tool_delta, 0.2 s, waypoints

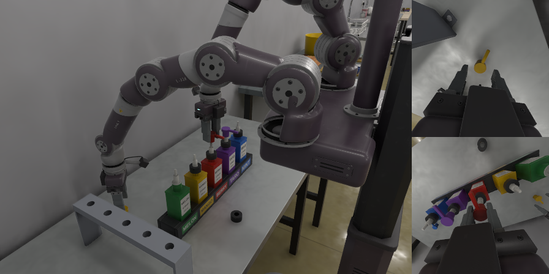R 4 452 872, 0 100 0, -73 0 -68, 30. L -292 626 761, -1 100 0, -11 0 99, 56. Base. Camera 688, -1 46 89, 100 3 0

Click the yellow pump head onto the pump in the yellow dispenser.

R500500508500500501470 L500499500
